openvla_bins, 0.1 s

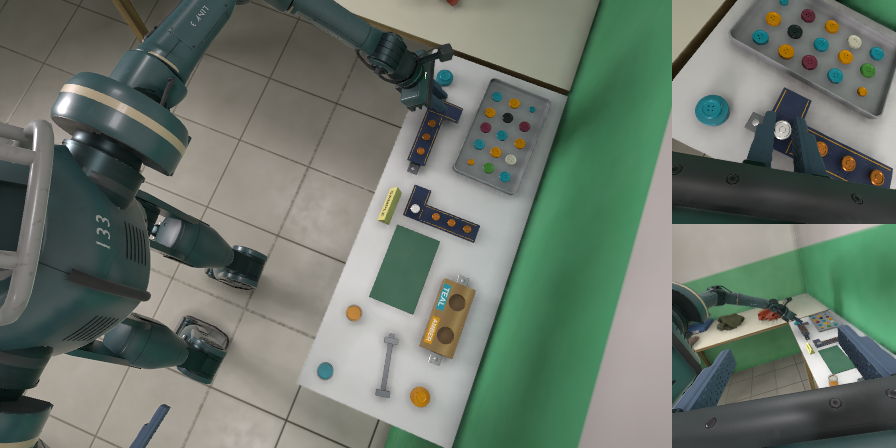R -174 276 628, 49 -82 27, 87 49 -8, 110. L 231 -272 1082, 64 25 72, -13 97 -23, 19. Base. Camera 1847, 0 -23 -97

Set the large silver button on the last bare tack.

128 128 128 128 128 128 255 128 129 131 128 128 128 1 128 128 128
